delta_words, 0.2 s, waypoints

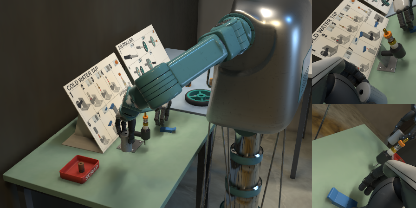R 26 836 1532, 0 100 0, -40 0 -91, 36, tips 16 21 125, 21 72 125, 4 73 125. L -110 747 1252, 0 100 0, 50 0 -86, 33, tips 15 -23 124, 21 -71 125, 5 -71 125. Base. Camera 886, 0 44 90, 100 1 0

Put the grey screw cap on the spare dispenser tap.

R right 0 open 1t499500500i500500500m500500500 L right 15 up 35 away 35 ccw 9 close 14t500489498i500506499m500504499 B499500500
